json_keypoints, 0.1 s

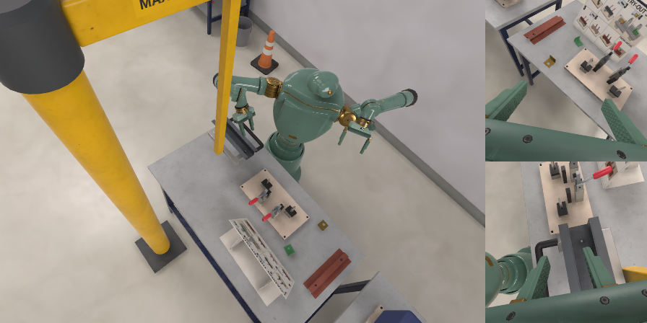R 459 -259 340, 26 45 -85, 87 -49 1, 50. L 373 264 412, 68 -1 -73, 3 -100 5, 110. Base. Camera 1311 -122 1566, -48 -7 -88, -35 93 12
{"right": {"points": [427.8, -312.8, 442.7, 428.5, -241.7, 339.9, 489.4, -275.6, 340.5]}, "left": {"points": [291.3, 265.6, 499.9, 375.5, 199.3, 415.4, 370.9, 329.1, 409.0]}, "base": [0.0, 0.0, 0.000]}

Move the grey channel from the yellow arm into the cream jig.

{"right": {"points": [433.8, -338.8, 439.2, 434.5, -267.8, 336.3, 495.3, -301.8, 336.9]}, "left": {"points": [291.6, 265.5, 500.2, 375.7, 199.2, 415.7, 371.2, 328.9, 409.4]}, "base": [0.3, 0.1, 0.000]}
